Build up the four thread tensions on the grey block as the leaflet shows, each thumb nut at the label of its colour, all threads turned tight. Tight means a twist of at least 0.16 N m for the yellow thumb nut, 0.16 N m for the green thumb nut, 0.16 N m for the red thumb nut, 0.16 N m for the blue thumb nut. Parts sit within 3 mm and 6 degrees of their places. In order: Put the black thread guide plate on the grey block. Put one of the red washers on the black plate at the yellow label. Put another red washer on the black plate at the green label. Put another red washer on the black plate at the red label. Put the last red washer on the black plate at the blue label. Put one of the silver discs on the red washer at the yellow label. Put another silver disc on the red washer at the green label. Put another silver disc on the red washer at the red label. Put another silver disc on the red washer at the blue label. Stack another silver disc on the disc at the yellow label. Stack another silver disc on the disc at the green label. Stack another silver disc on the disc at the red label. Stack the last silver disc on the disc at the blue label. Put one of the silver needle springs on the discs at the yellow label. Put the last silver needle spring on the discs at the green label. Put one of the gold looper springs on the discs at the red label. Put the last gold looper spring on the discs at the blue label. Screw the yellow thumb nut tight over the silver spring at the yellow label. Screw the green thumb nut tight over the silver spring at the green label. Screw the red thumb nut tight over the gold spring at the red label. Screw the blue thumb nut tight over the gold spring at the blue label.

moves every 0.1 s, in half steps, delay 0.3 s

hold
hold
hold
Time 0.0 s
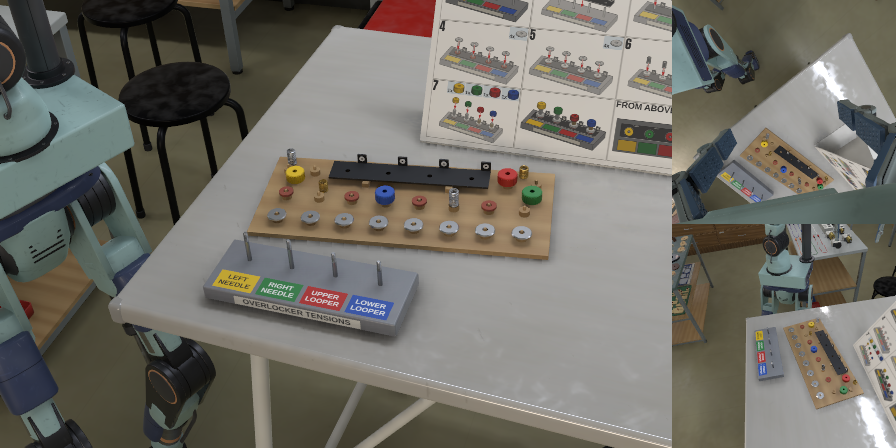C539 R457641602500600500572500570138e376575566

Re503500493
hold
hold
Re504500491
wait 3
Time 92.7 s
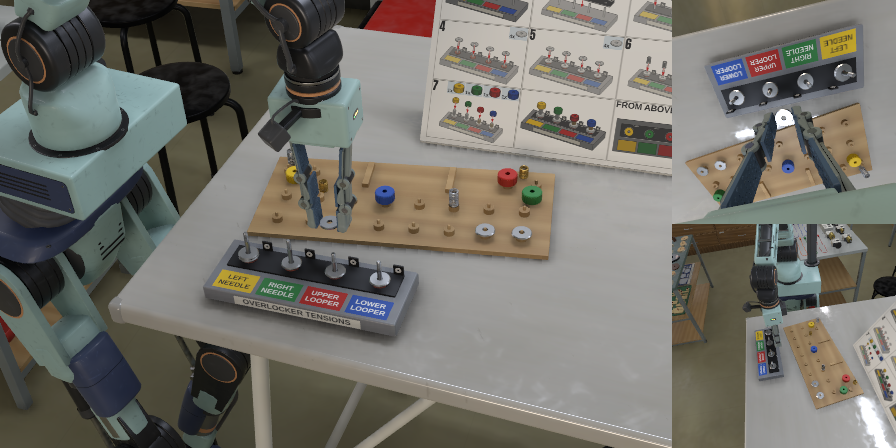C539 R480695491501600500405501532026e419582537

R481500493
hold
R498500499
hold
hold
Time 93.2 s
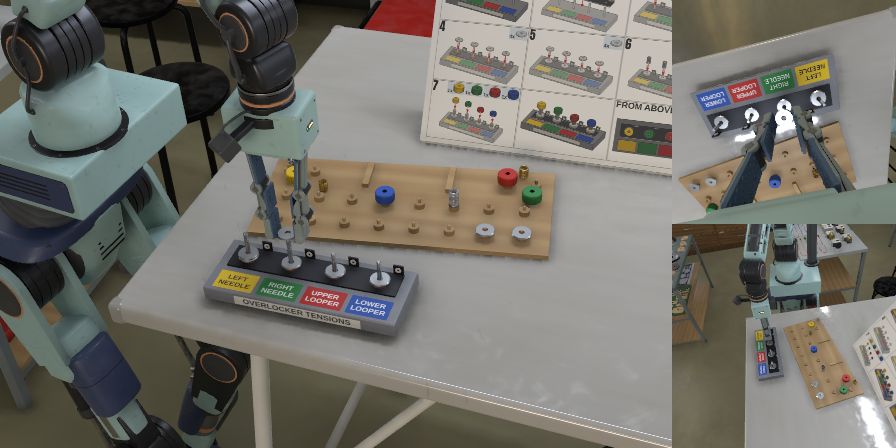C539 R469695488500600500406500534026e413579539

R500508500
R502514501
R502518501
R500520500
R499526502e513506500
R499532502
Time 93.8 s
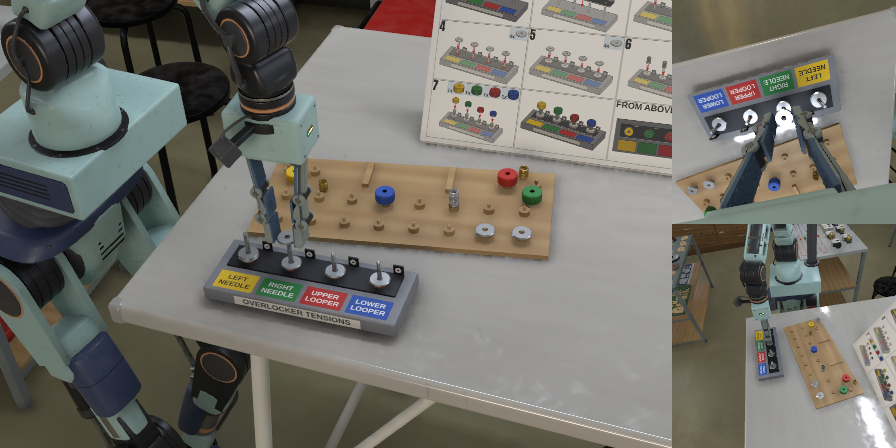C539 R469697488500600500406500534026e414580538

R500530500
R499524497
R501516498
R500510500
hold
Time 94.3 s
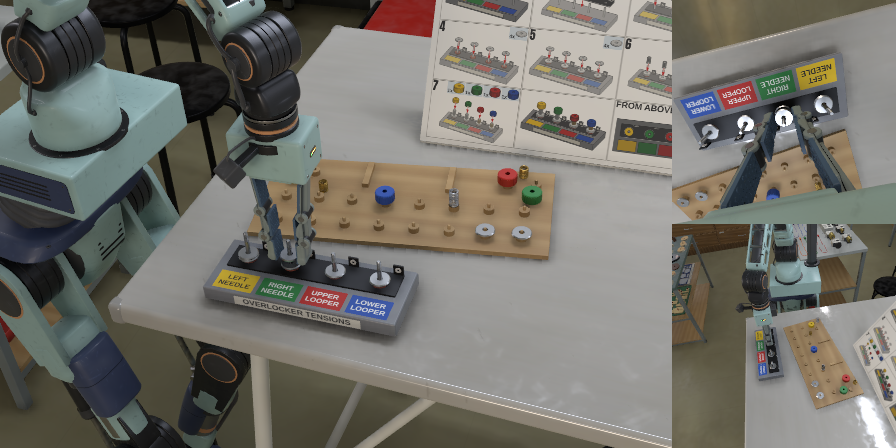C539 R469704488500600500406500534026e417581536

hold
hold
R500500500500502500510
R500502500500502500509
hold
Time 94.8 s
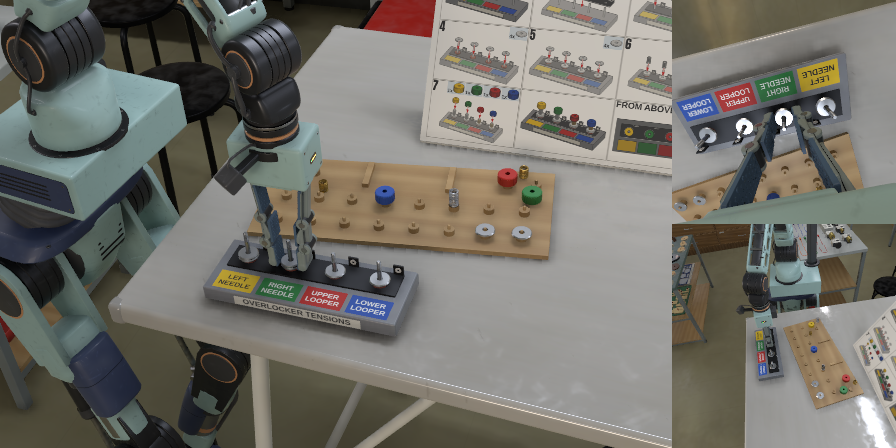C539 R469706488500600500406500534026e418582536

R500500500
R500496500
R500486500
R500474500
R500462500
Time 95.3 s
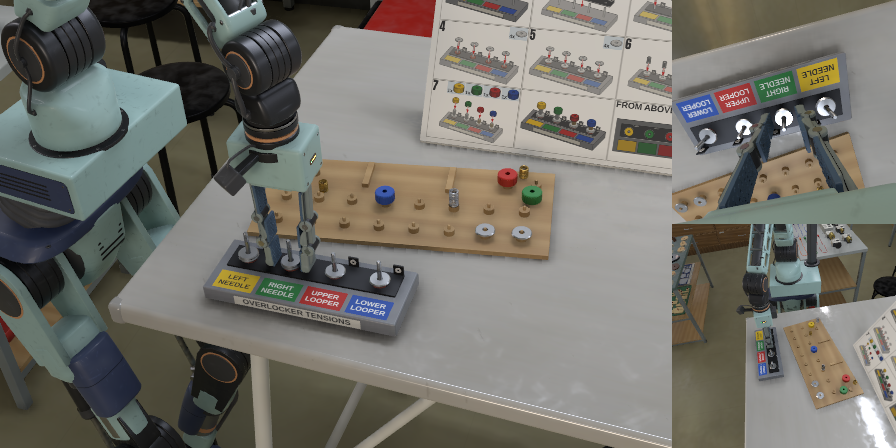C539 R469706488500600500406500535035e418582536

R502458501
R504462502
R510470502500498500500
R528482506
R548492511500496500500
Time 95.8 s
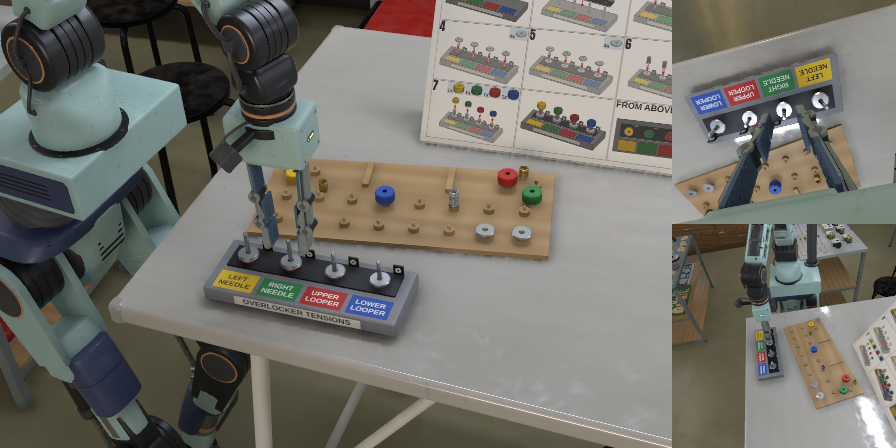C539 R469697488500600500406500535035e415580538

R568500516
R584500519500496500500
R592500521500494500500
R596502521500494500500
R598506522501494498500
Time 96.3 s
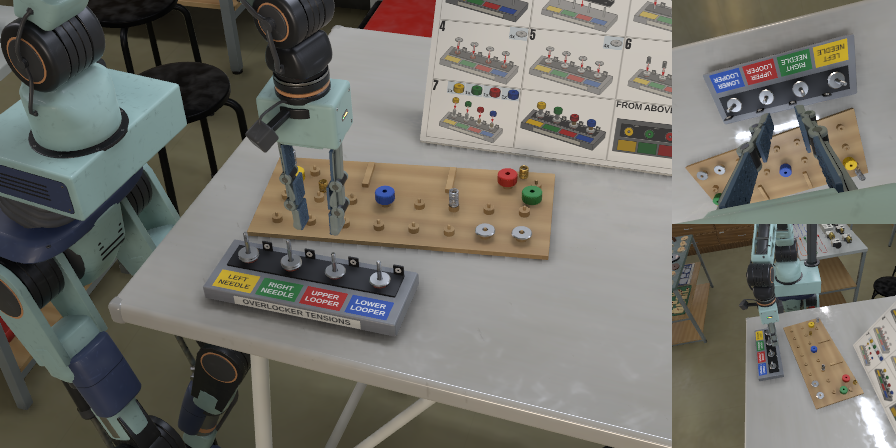C539 R481694491500600500405500533035e418581538

R597510523501494498500
R595514523501494498500
R595520523499494497500
R590526520498494499500
R582524518
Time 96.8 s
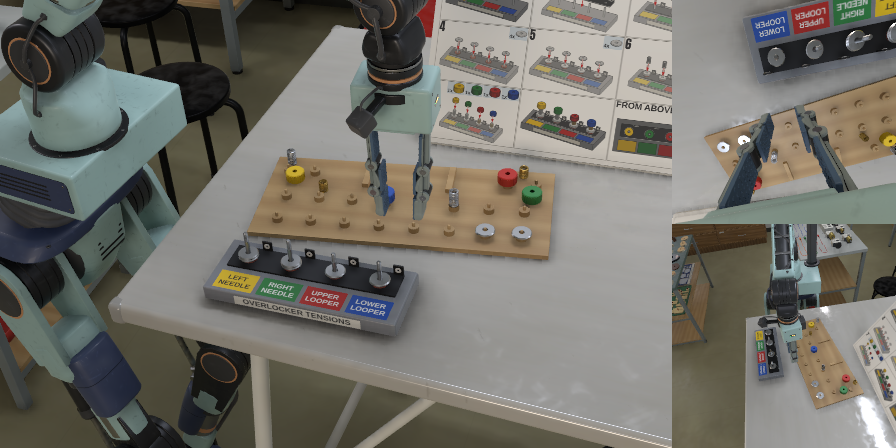C539 R508695497499600500404499527035e434590535

R566520515499496497500
R548514511
R528508506501498498500
R516504503
R508502502
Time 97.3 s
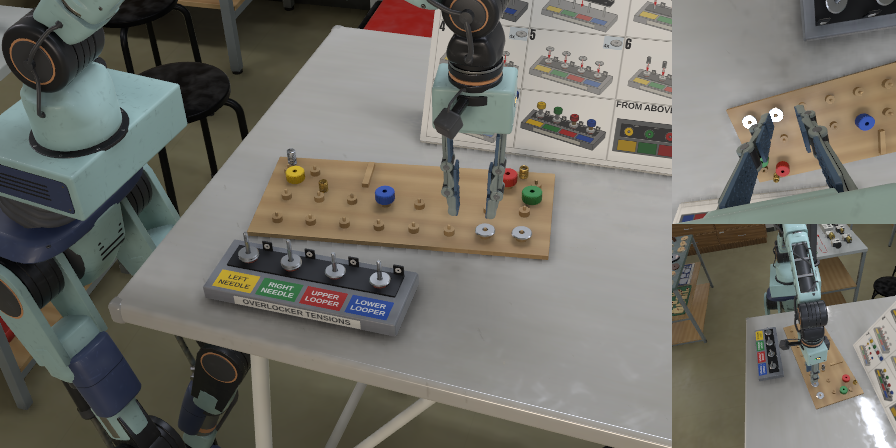C539 R529701502499600500403499523035e451605533

hold
hold
R501500498
hold
R500500500
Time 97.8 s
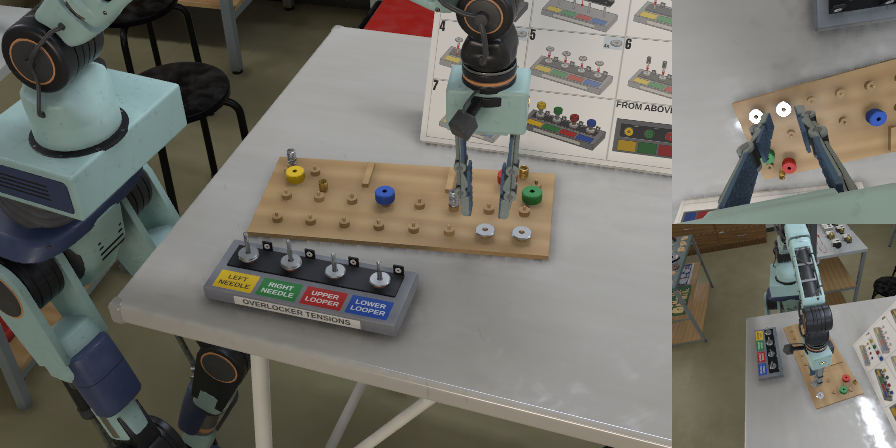C539 R533702503500600500402500522035e454608533

R500502500
R500516500
R501530498e506506505
R501532498
R500528500
R498522499
R498514499
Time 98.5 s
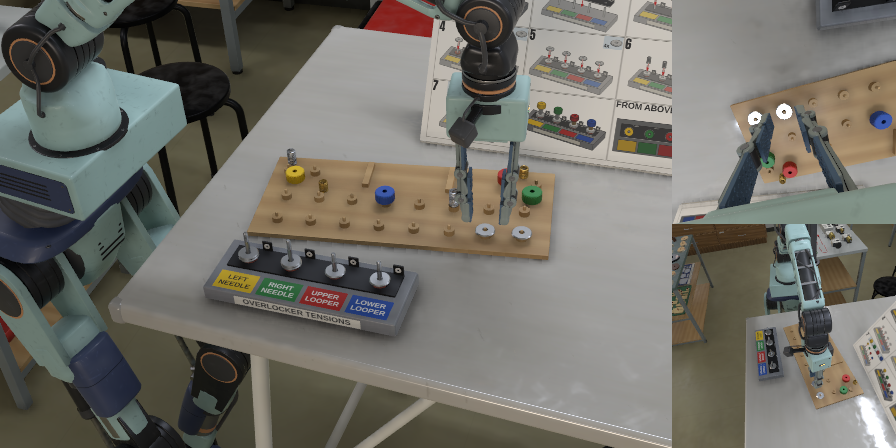C539 R533706502500600500402500522035e455609533

R500506500
R500502500
R500500500500500500486
hold
hold
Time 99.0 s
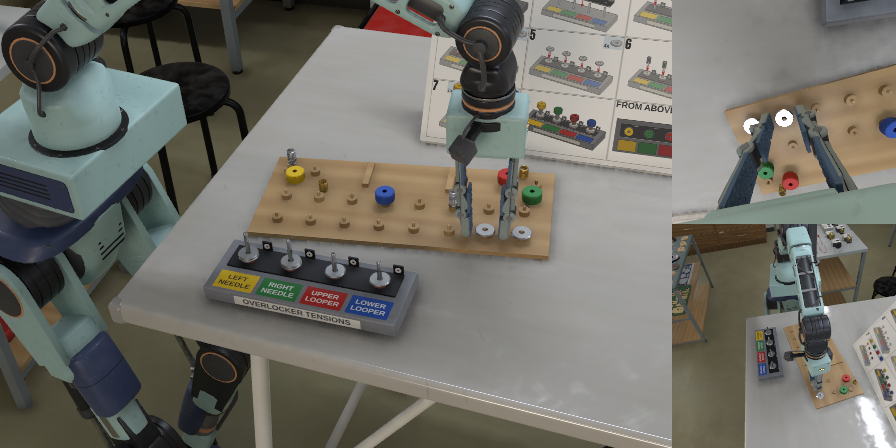C539 R532711502500600500402500522035e456610533

hold
hold
R500500500500500500493
R500500500500500500504
hold
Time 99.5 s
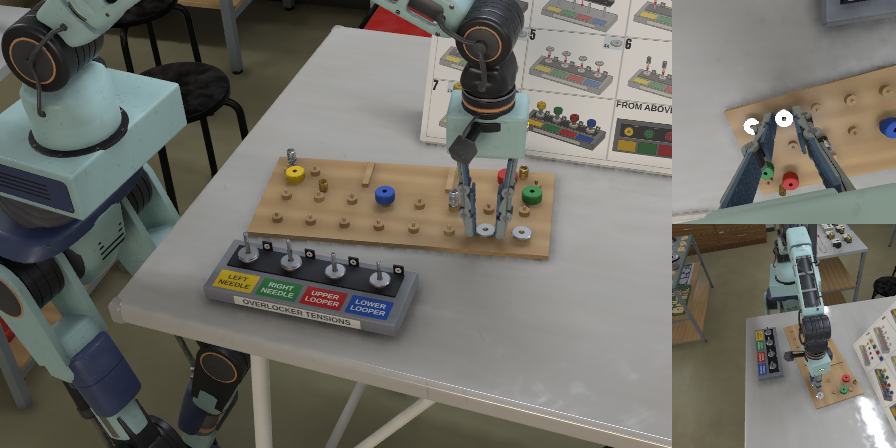C539 R532711502500600500402500522026e456610533

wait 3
R500490500
R500480500
R500470500
R498464499
R486458496
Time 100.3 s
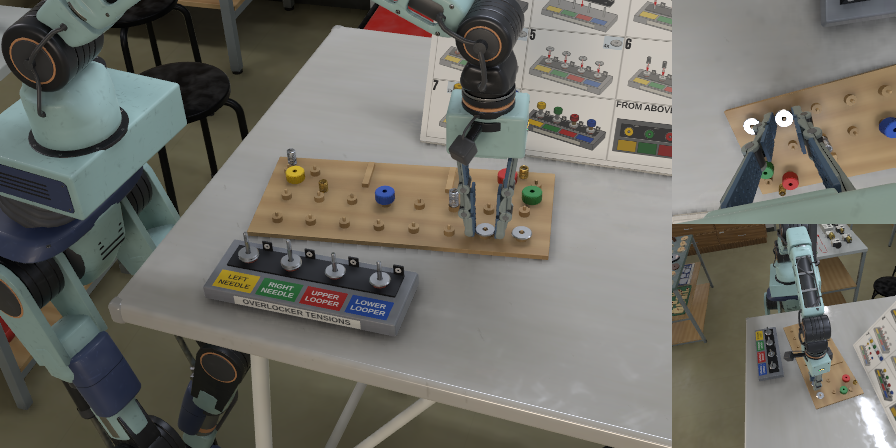C539 R532710502500600500402500522026e456610533

R474456490500502500500
R450462479500504500500
R429468471500506500500
R412478466500506500500
R405488462502506501500
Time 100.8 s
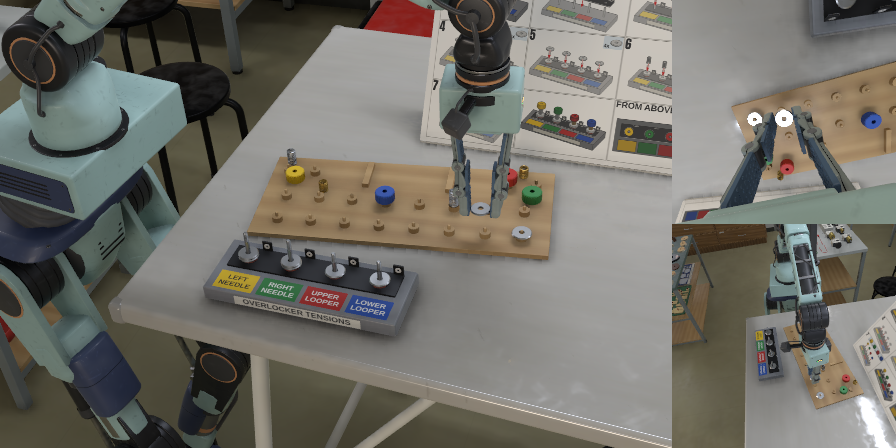C539 R530700501500600500403500523026e451605534

R401496461501508503500
R403498461499508502500
R405500462499508502500
R412500466501508503500
R431500472
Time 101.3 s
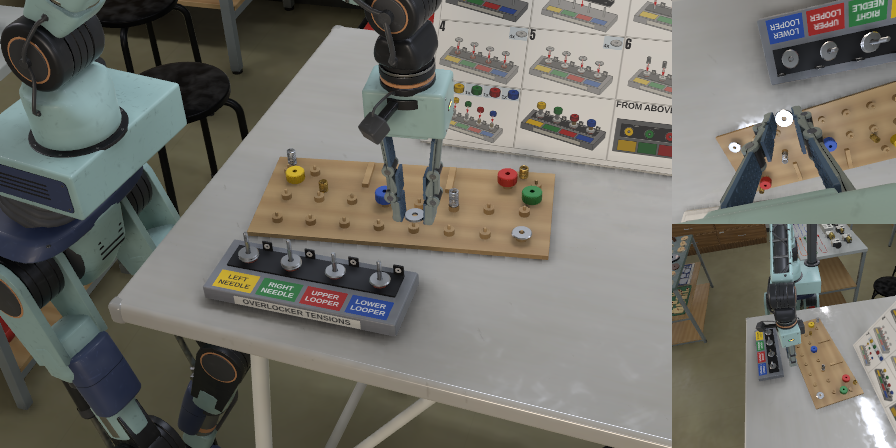C539 R506695492501600500404501529026e435591533

R450500479499502502500
R469500486499502502500
R482500492500502500500
R493500497
hold
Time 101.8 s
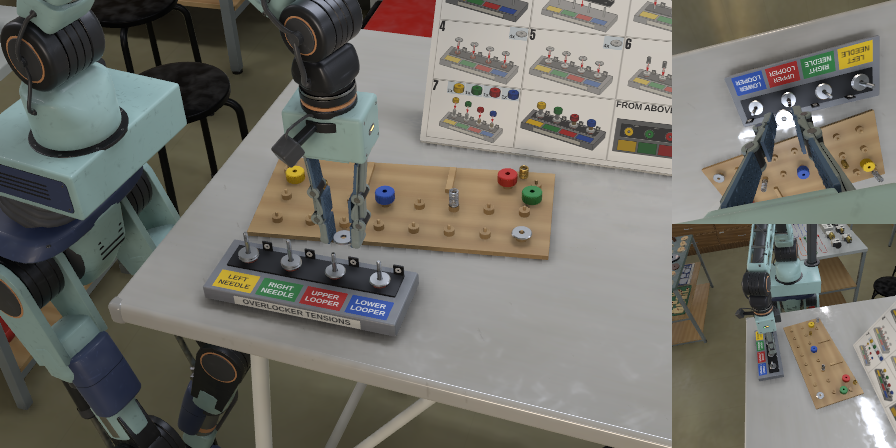C539 R485695483500600500406500534026e424585533

R499500502
hold
hold
hold
R500514500
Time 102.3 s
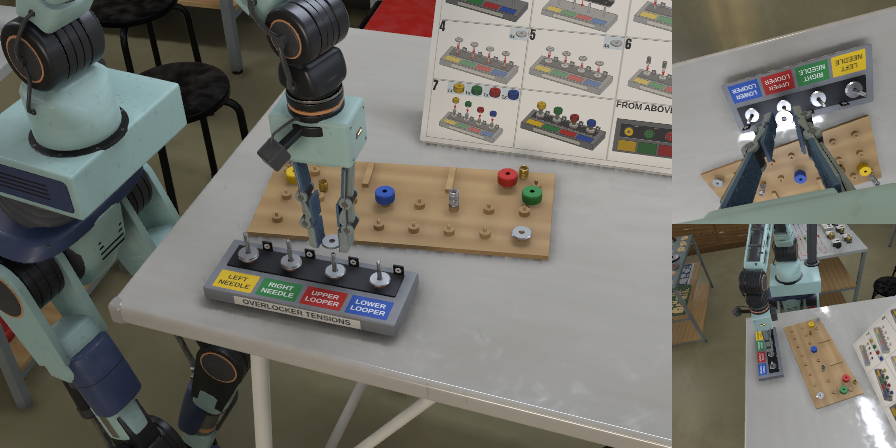C539 R483695482500600500406500534026e423584533

R500526500
R501528498
R500524500
R500522500
R500524500
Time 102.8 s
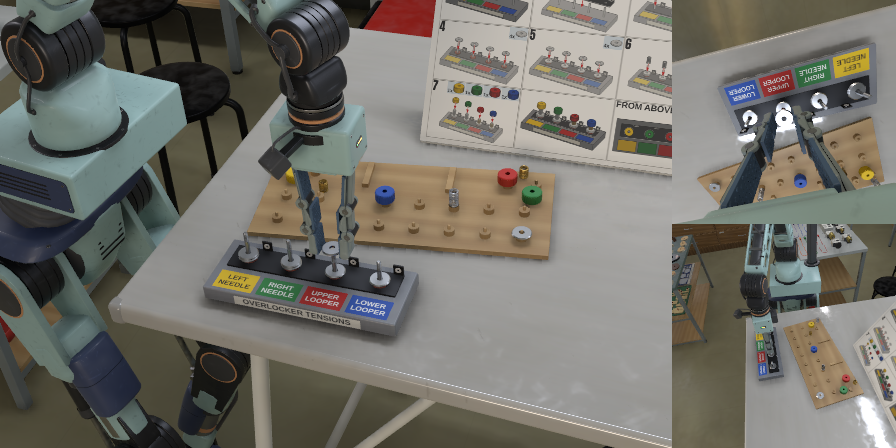C539 R483698482500600500406500534026e423585532

R500522500
R500518500
R500512500
R500506500
hold
